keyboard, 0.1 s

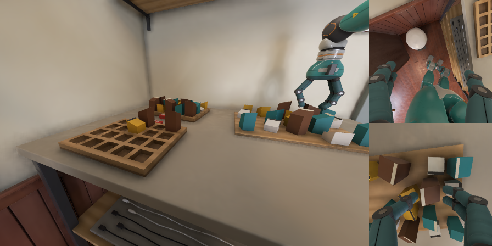R 485 91 462, 0 100 -1, 91 -1 -41, 46, tips 0 -32 146, 12 31 147, -12 31 146. L -285 -96 -8, -1 100 1, 67 0 74, 126, tips 0 75 145, 12 -74 147, -12 -74 147. Base. Head -26 20. Camera 977, 0 34 94, 100 0 0

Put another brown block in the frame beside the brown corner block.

R> f4
